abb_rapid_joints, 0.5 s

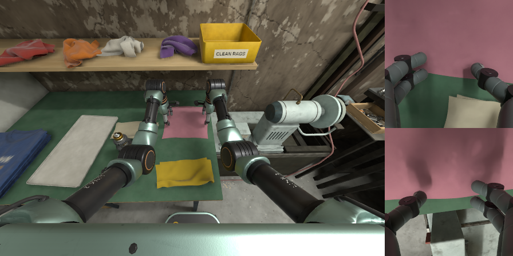R joints 48 -15 57 -6 -98 10, 657 -79 817, 12 10 -99, 99 -1 12, 56, tips 0 -37 145, 12 36 146, -12 36 147. L joints 45 -9 65 -2 -103 6, 649 141 819, 11 -8 -99, -99 -1 -11, 55, tips 0 37 145, 12 -36 147, -12 -35 147. Torso joints 631. Base. Head 0 52. Camera 131 0 1385, 62 0 -79, 0 -100 0
T_ROB_R: MoveAbsJ [47.6,-15.2,57.4,-6.0,-98.1,9.7], vmax, fine, tool0;
T_ROB_R: g_MoveTo 56.0;
T_ROB_R: Set_thumb [0.0,-37.3,145.0];
T_ROB_R: Set_index [11.5,35.8,146.3];
T_ROB_R: Set_middle [-11.5,35.8,146.7];
T_ROB_L: MoveAbsJ [44.7,-9.2,64.6,-2.4,-102.7,5.5], vmax, fine, tool0;
T_ROB_L: g_MoveTo 55.2;
T_ROB_L: Set_thumb [0.0,36.8,145.5];
T_ROB_L: Set_index [11.5,-35.7,146.8];
T_ROB_L: Set_middle [-11.5,-35.4,146.6];
Set_torso [630.6];
Set_base [0.0,0.0,0.0];
Set_head [0.1,51.6];

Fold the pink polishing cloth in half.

T_ROB_R: MoveAbsJ [51.2,-16.1,49.6,-7.5,-96.4,11.2], vmax, fine, tool0;
T_ROB_R: g_MoveTo 56.8;
T_ROB_R: Set_thumb [0.0,-38.1,144.9];
T_ROB_R: Set_index [11.5,36.2,146.4];
T_ROB_R: Set_middle [-11.5,35.7,146.8];
T_ROB_L: MoveAbsJ [49.4,-9.0,54.7,-4.1,-100.4,5.9], vmax, fine, tool0;
T_ROB_L: g_MoveTo 55.8;
T_ROB_L: Set_thumb [0.0,37.1,145.5];
T_ROB_L: Set_index [11.5,-36.0,146.9];
T_ROB_L: Set_middle [-11.5,-35.8,146.7];
Set_base [-0.1,0.0,0.0];
